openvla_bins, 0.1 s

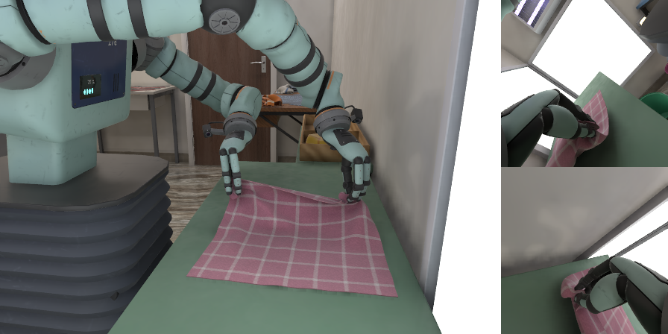R 176 47 654, 3 97 23, 28 21 -94, 0, tips 11 35 103, 18 46 105, 3 47 104. L -33 39 688, 5 100 -6, 11 5 99, 0, tips 10 -34 106, 18 -42 106, 2 -40 106. Base. Camera 297, -1 -96 -29

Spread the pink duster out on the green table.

129 132 135 128 124 126 0 128 128 128 128 128 128 128 128 128 129 132 136 124 128 128 0 128 128 128 128 128 128 128 128 128 128 128 128
